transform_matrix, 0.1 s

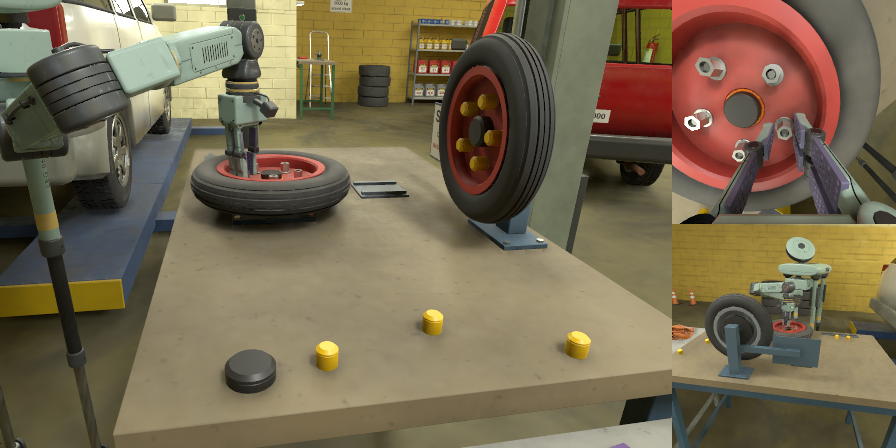R 600 118 100, 0 0 -100, -48 -88 0, 24. Base. Camera 914 -836 357, -12 93 -35, 99 14 3
matrix: 0.876 -0.483 0.000 0.600 -0.483 -0.876 0.003 0.118 -0.002 -0.003 -1.000 0.100; gripper: 0.024
base: 0.000 0.000 0.000

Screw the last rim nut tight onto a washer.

matrix: 0.999 -0.041 -0.002 0.600 -0.041 -0.999 0.003 0.118 -0.002 -0.003 -1.000 0.099
